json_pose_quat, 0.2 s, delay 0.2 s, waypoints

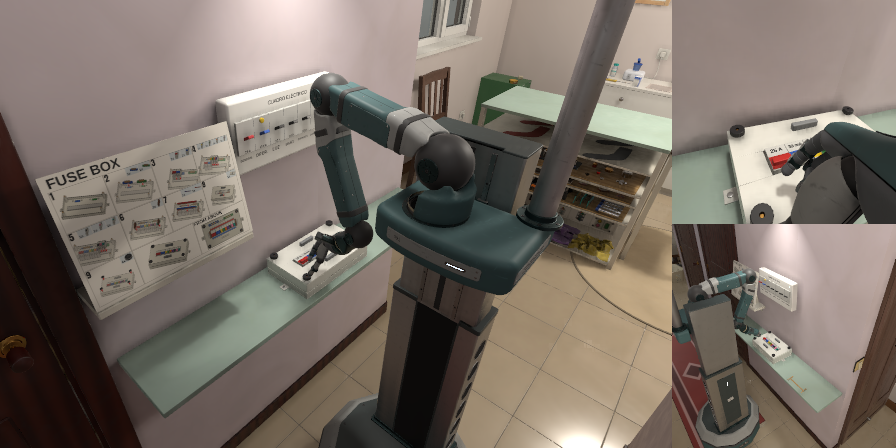R 41 -366 116, 44 -31 -84, -69 -72 -9, 41, tips 15 9 124, 15 85 125, 6 43 74. Base. Camera 754 339 936, -63 -54 -56, -66 75 3
{"arm": {"position": [0.041, -0.366, 0.116], "rotation": [0.062, 0.887, -0.368, 0.272], "gripper": 0.041, "thumb": [0.015, 0.009, 0.124], "index": [0.015, 0.085, 0.125], "middle": [0.006, 0.043, 0.074]}, "base": [0.000, 0.000, 0.000]}

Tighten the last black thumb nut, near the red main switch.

{"arm": {"position": [0.016, -0.360, 0.139], "rotation": [0.005, 0.833, -0.468, 0.294], "gripper": 0.040, "thumb": [0.015, 0.008, 0.124], "middle": [0.006, 0.043, 0.075]}, "base": [-0.001, 0.000, -0.001]}
